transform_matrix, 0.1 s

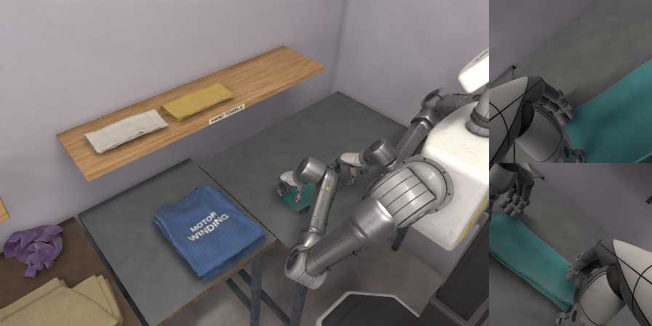R 444 -124 77, 3 1 -100, 100 5 3, 47, tips 13 19 134, 25 83 135, 7 82 135, -12 83 131. L 529 69 43, -10 0 -100, -99 6 10, 46, tips 13 -19 134, 25 -82 135, 7 -82 135, -11 -83 132. Base. Camera -128 865 1139, 57 -48 -67, -64 -77 0
right matrix: -0.048 0.998 0.029 0.444 0.999 0.048 0.006 -0.124 0.005 0.030 -1.000 0.077; gripper: 0.047; thumb: 0.013 0.019 0.134; index: 0.025 0.083 0.135; middle: 0.007 0.082 0.135; ring: -0.012 0.083 0.131
left matrix: -0.055 -0.994 -0.098 0.529 -0.998 0.055 -0.001 0.069 0.006 0.098 -0.995 0.043; gripper: 0.046; thumb: 0.013 -0.019 0.134; index: 0.025 -0.082 0.135; middle: 0.007 -0.082 0.135; ring: -0.011 -0.083 0.132
base: 0.000 0.000 0.000

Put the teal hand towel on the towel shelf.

right thumb: 0.014 0.020 0.134; index: 0.025 0.082 0.135; middle: 0.007 0.083 0.135
left matrix: -0.055 -0.996 -0.068 0.527 -0.998 0.055 -0.004 0.070 0.007 0.067 -0.998 0.055; thumb: 0.014 -0.019 0.134; ring: -0.011 -0.082 0.132
